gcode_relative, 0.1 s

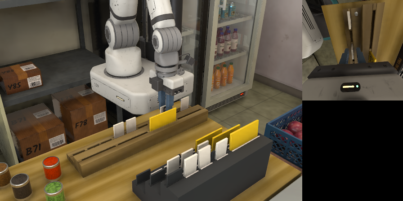R 167 346 51, 0 0 -100, 10 100 0, 24. Base. Camera 787 950 558, -59 -64 -49, -73 68 -1

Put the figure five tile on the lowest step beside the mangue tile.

G91 G1 X0.0 Y0.0 Z-0.7
